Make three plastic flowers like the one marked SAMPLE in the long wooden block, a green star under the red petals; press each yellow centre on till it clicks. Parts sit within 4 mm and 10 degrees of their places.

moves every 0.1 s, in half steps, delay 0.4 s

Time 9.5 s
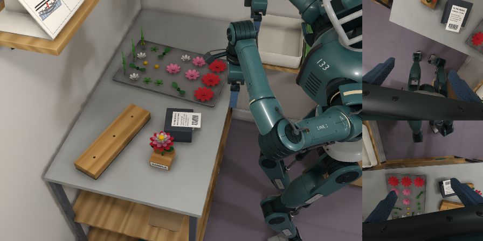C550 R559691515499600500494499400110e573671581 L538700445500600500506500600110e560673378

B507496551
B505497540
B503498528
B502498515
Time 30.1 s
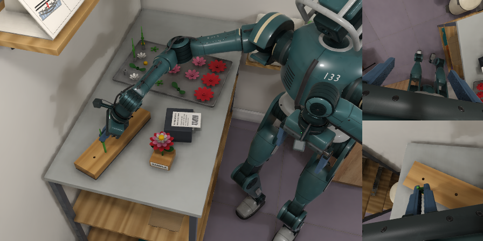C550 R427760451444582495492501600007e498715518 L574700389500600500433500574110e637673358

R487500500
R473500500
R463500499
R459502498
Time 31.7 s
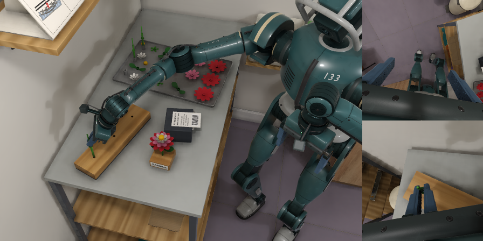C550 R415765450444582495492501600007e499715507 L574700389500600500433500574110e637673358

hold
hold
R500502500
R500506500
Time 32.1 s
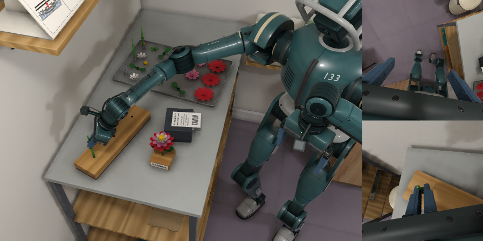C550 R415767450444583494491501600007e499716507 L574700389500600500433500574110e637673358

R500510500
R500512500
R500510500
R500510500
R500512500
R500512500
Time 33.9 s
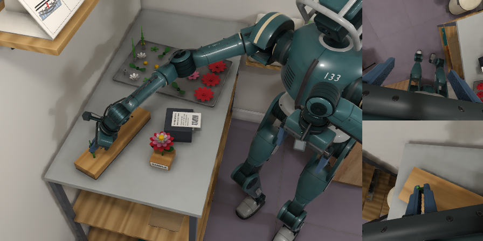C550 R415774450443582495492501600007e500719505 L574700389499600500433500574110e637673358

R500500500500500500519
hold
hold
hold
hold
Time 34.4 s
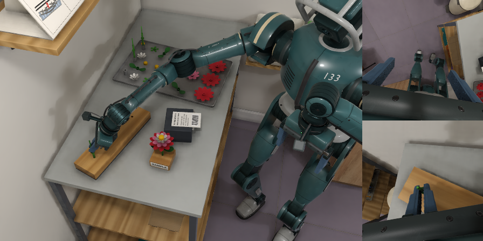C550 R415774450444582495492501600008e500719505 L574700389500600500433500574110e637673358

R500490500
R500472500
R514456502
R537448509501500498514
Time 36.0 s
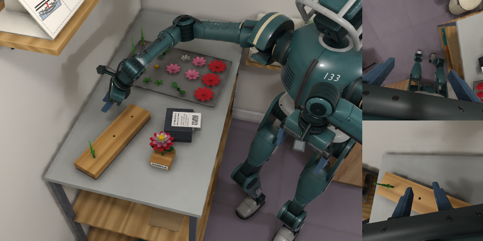C550 R427751487443582500501501600040e503710545 L574700389500600500433500574110e637673358

R513494608500518500500
R516496607500518500500
R515498609500520500500
R515498609500520500500
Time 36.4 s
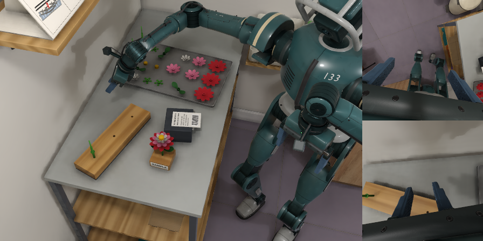C550 R429749509444583507514501599040e511704559 L574700389500600500433500574110e637673358

R516500607501520498500
R516500607500518500500
R516502607500518500500e539478529
R517502608500518500500
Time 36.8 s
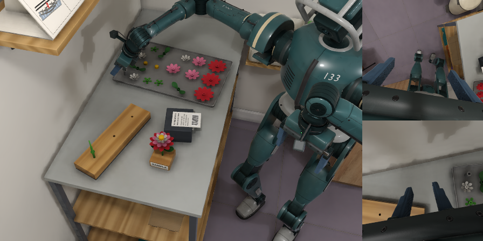C550 R433748536446582516529501596040e522695573 L574700389500600500433500574110e637673358

R518504606500516500500
R517506608500516500500
R518508606500514500500
R519512604502512501500
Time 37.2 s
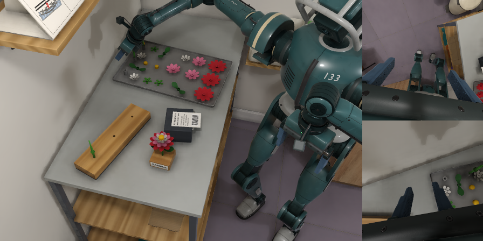C550 R435749555448583522540501592040e529691578 L574700389500600500433500574110e637673358

R517514597502510501500
R516516586500508500500
R513516569e512506508
R510518549e509504505
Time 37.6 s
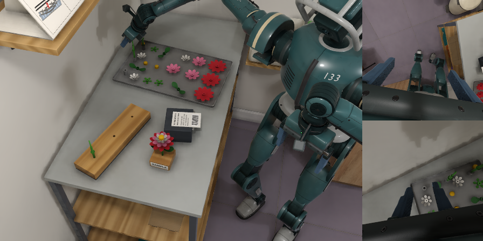C550 R440751581451582528551501586040e538685582 L574700389500600500433500574110e637673358

R505516531e502500501
R503514518e498502499
R501508504
R500504500
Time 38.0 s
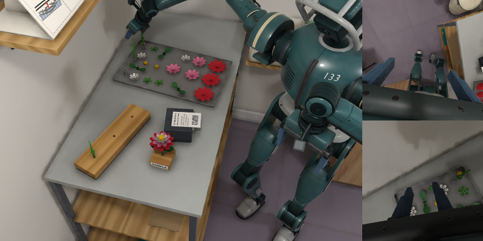C550 R442754595452583530554501584040e540685584 L574700389500600500433500574110e637673358

hold
hold
R500504500501500498486
R500522500
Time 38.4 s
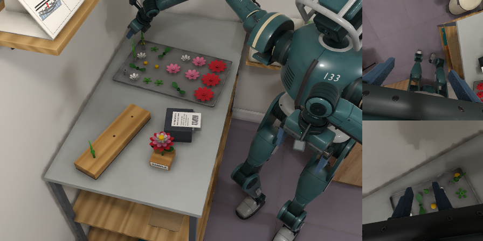C550 R443757599452582530554501584040e540685584 L574700389500600500433500574110e637673358

R499542502
R499556502
R499560502
R500556500
R500546500
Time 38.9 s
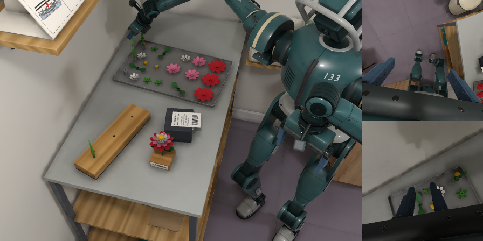C550 R443760599453583530554500584027e539686583 L574700389500600500433500574110e637673358

R500530500
R500516500
R500506500
hold
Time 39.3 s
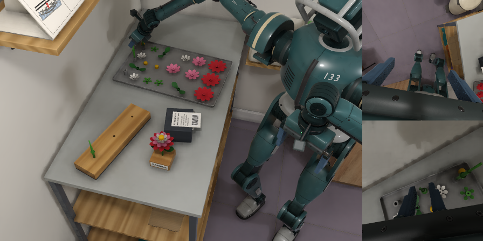C550 R442772599453583530554500584026e535689581 L574700389500600500433500574110e637673358

hold
R500500500499500502474
hold
hold
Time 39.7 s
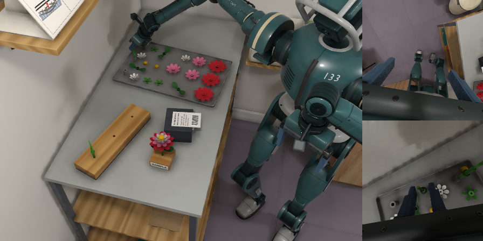C550 R442775599453583530554500584026e533690580 L574700389500600500433500574110e637673358

hold
hold
hold
hold
hold
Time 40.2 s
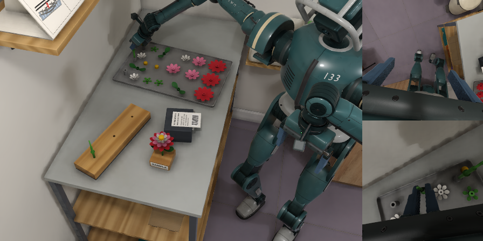C550 R442775599452583530554501584008e533690580 L574700389500600500433500574110e637673358

R500492500
R500482500
R500474500
R501468498
R499456496
R498448487
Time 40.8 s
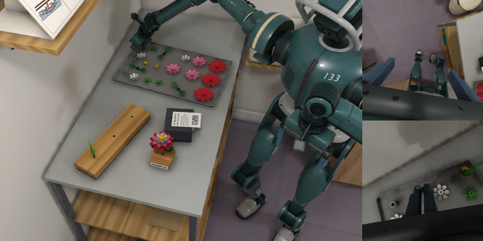C550 R442775599452583530554501584007e533690581 L574700389500600500433500574110e637673358

R498458451e515494507
R498474416e501504502
R496484396
R495490392
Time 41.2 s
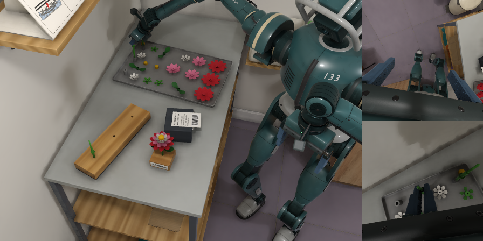C550 R442768599452582530554501584007e536687582 L574700389500600500433500574110e637673358

R497494393501500498500
R497494394
R497496394
R497498394
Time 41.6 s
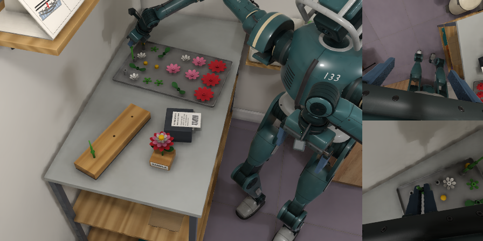C550 R442760584452582530554501584007e537687582 L574700389500600500433500574110e637673358

R497498393
R497498393
R497498394
R497498394
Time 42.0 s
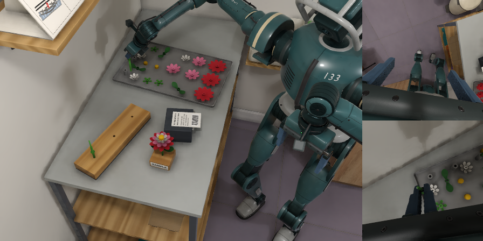C550 R442759561452583530554500584007e531690579 L574700389500600500433500574110e637673358

R497498394
R497500394
R495500392
R497502393
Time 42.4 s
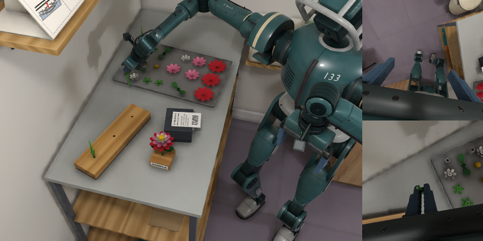C550 R441758535452583530554501584007e519699569 L574700389500600500433500574110e637673358

R497502394e456524424
R497502394e460520419
R497502393
R498506395
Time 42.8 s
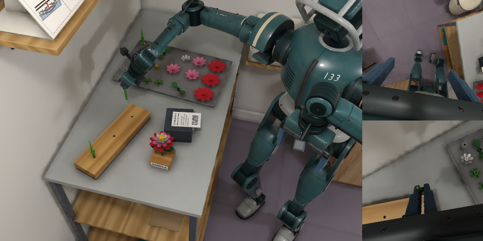C550 R441758512453583530554501584007e508707556 L574700389500600500433500574110e637673358

R497506405
R498508418
R498510439
R497510455
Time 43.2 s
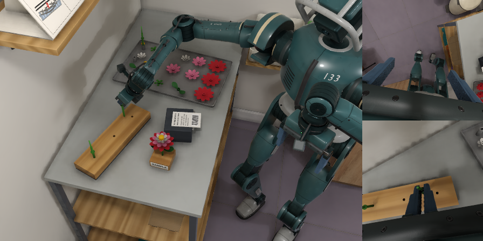C550 R440758492453583530554500584007e502710542 L574700389500600500433500574110e637673358

R499508470
R501508484
hold
hold
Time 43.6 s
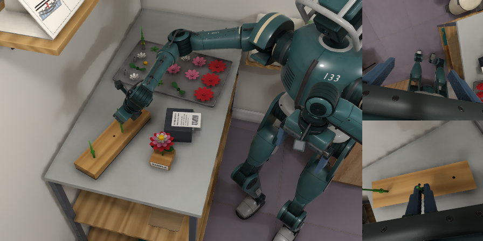C550 R440760474453583530554500584007e498714524 L574700389500600500433500574110e637674358

hold
R484500510
R469502518
R464504522
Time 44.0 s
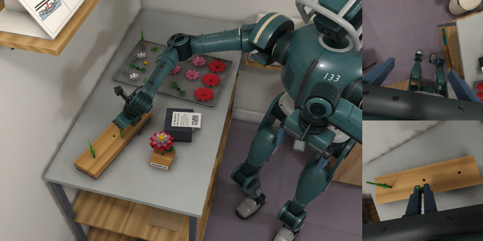C550 R440762470453583530554501584007e498714522 L574700389500600500433500574110e637674358

R467504519
R477506514
R488510507
R495512503
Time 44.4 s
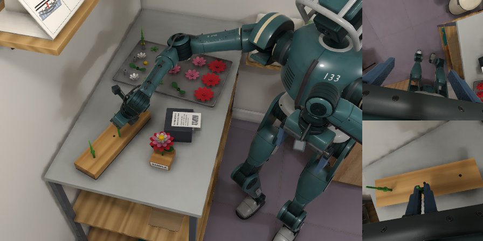C550 R436762473453583530554500584007e498714523 L574700389500600500433500574110e637674358

R498512501
R499512502
R500512500
R500510500
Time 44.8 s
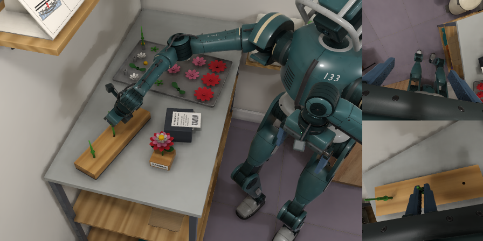C550 R431764475453583530554501584007e498715522 L574700389500600500433500574110e637674358

R500508500
hold
hold
hold
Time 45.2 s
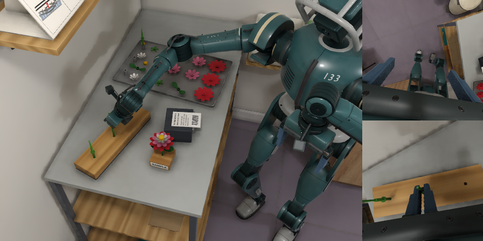C550 R431766476453583530554501584007e499715522 L574700389500600500433500574110e637674358

R500502500
R502508499
R502512499
R501512498
R500512500
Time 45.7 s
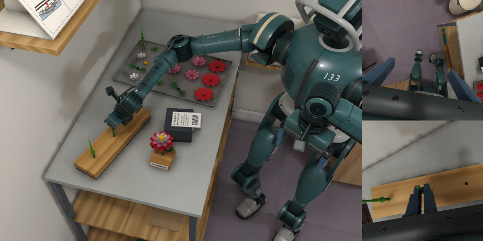C550 R431767476453583530554500584007e499716522 L574700389500600500433500574110e637674358

R502510501
R502510501
R500512500
R501512498
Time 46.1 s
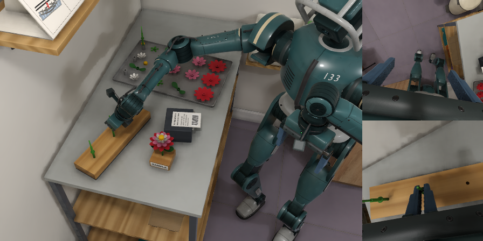C550 R431769476452583530554501584007e499717522 L574700389500600500433500574110e637674358

R501510498500500500500
R501510498
R500512500
R502512501
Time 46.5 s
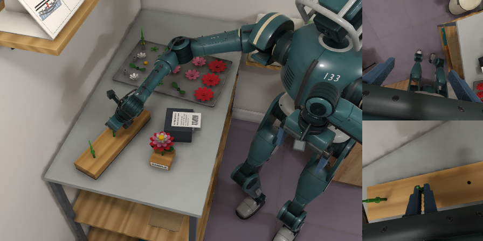C550 R431772476453583530554501584007e499717522 L574700389500600500433500574110e637674358

R502512501
hold
R500500500
hold
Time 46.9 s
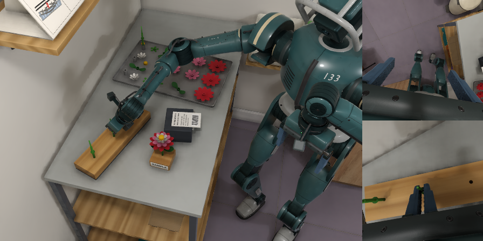C550 R431774476452583530554501584007e499718521 L574700389500600500433500574110e637674358

hold
hold
hold
hold
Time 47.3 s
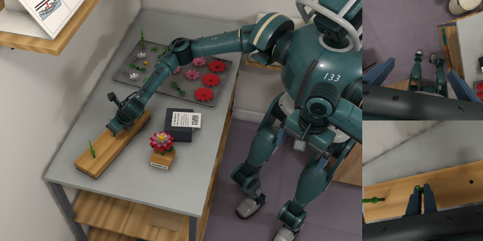C550 R431774476452582530554501584007e499719521 L574700389500600500433500574110e637674358

R500500500500500500519
hold
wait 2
R500494500
R500478500
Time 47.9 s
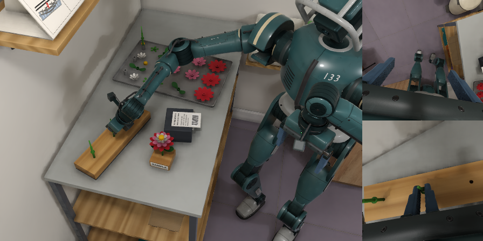C550 R431774476452582530554501584015e499719521 L574700389500600500433500574110e637674358

R507462496
R526450489
R544444494500500500514
R545444530
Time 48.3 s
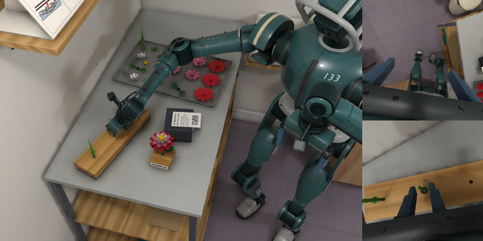C550 R431773476452582530554501584026e499719521 L574700389500600500433500574110e637674358

R538450568
R530462593
R525476602
R524484608
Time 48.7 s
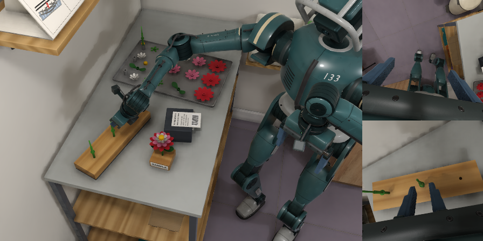C550 R438762475452582530554501584031e499715524 L574700388500600500433500574110e637674358

R521486609
R519490608
R518492606
R518494606
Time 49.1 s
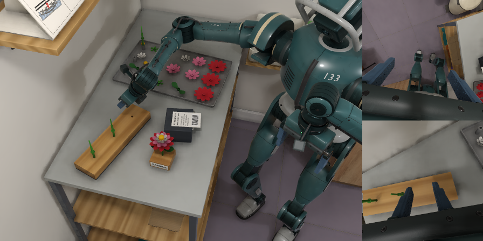C550 R444755495452582530554501584040e503710543 L574700389500600500433500574110e637674358

R518494606
R516494605
R514496607
R513496608e567462548
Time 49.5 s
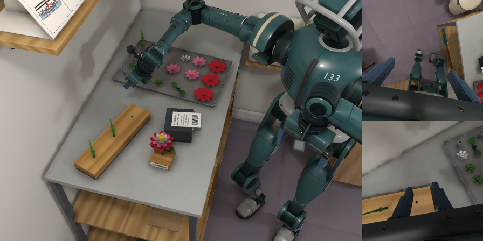C550 R448753517452582530554501584040e513703563 L574700389500600500433500574110e637674358

R514498607
R512498606
R511498608
R509500609
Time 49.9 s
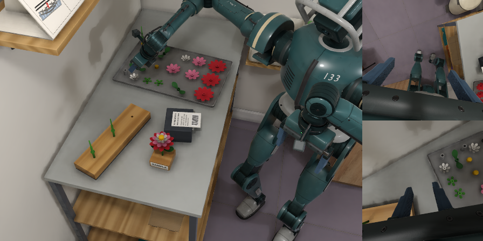C550 R451752540452582530554501584040e527693576 L574700389500600500433500574110e637674358

R509500609
R507500607498502499500e543490515
R505500608
R501504607500500500500
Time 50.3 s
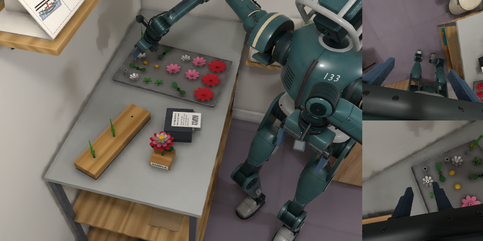C550 R453752563452582530554501584040e540685584 L574700389500600500433500574110e637674358

R500504609
R498504608
R498506604
R495508593
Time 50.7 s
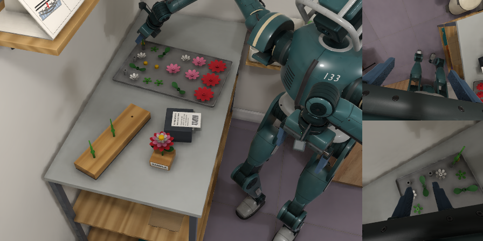C550 R454752586452583530554501584040e549682587 L574700389500600500433500574110e637674358

R495510580
R495510559
R495510543
R497510524
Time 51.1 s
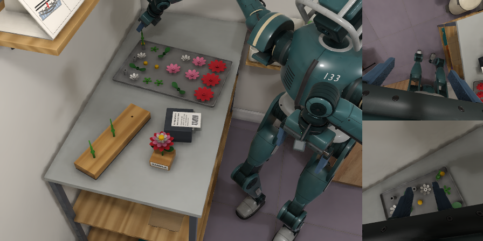C550 R454753609452583530554501584040e551682588 L574700389499600500433500574110e637674358

R497508511
R499504504
hold
hold
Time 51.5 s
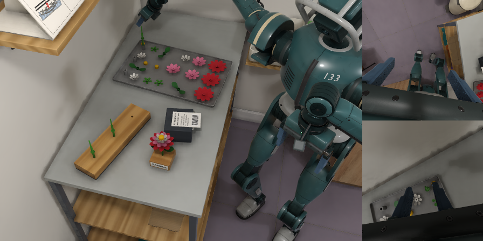C550 R452756621452583530554501584040e549686587 L574700389500600500433500574110e637674358

R499522502500500500486
R497544503
R495560503
R498562501
R500556500
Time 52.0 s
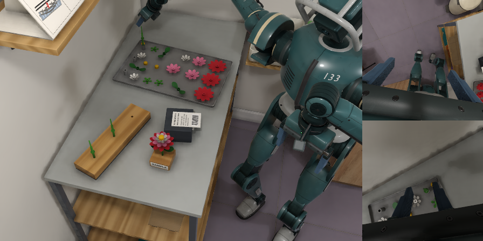C550 R452756622452583530554501584040e548687587 L574700389500600500433500574110e637674358

R500546500
R500530500
R500516500
hold
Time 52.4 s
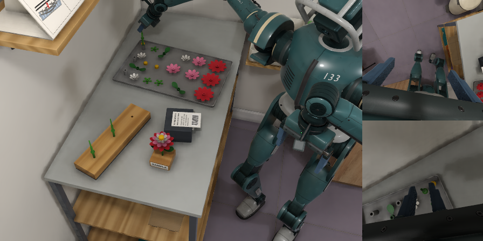C550 R452769622452583530554501584026e543692586 L574700389500600500433500574110e637674358

hold
R502500501500500500474
hold
hold
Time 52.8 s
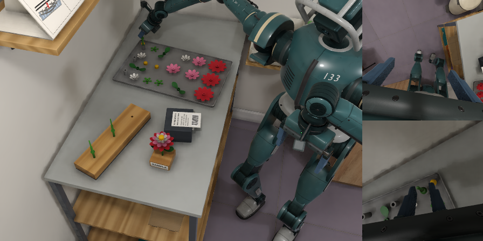C550 R451775622452583530554501584026e541694585 L574700389500600500433500574110e637674358

hold
hold
hold
hold
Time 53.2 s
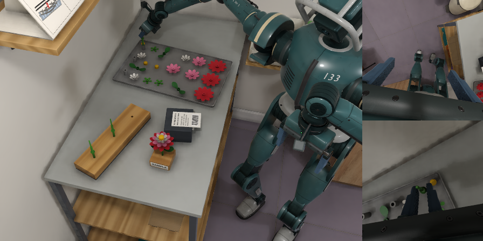C550 R452775622452583530554501584013e541693585 L574700389500600500433500574110e637674358

hold
R500492500
R500484500
R500474500
R498468499
R499456496
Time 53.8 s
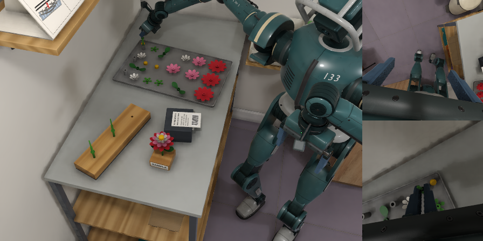C550 R452775622452583530554501584007e541693585 L574700389500600500433500574110e637674358

R500448487
R501456454e523478507
R502472417
R502484398
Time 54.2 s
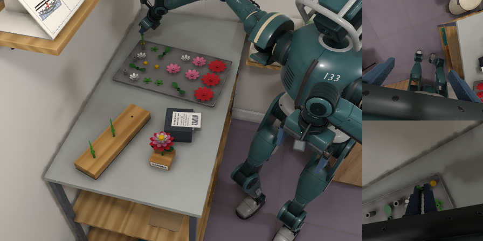C550 R452769622452583530554501584007e543692586 L574700389500600500433500574110e637674358

R503490394
R503492394
R503494394e492502498
R501496394
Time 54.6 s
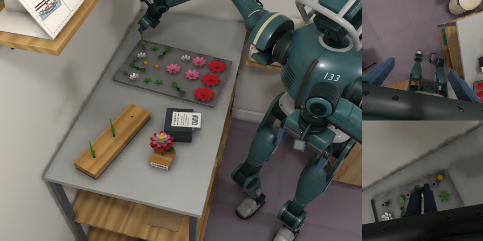C550 R452761610452582530554501584007e548687587 L574700389500600500433500574110e637673358

R500496396
R502498396
R502498396
R503498394
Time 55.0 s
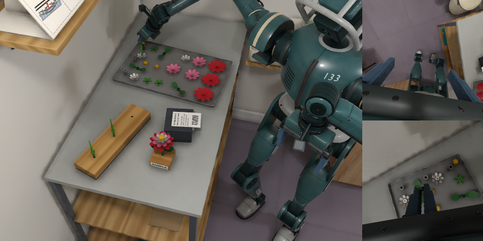C550 R453759587452582530554501584007e548684587 L574700389500600500433500574110e637673358

R503500394
R503500394501500498500
R502500396
R502500396
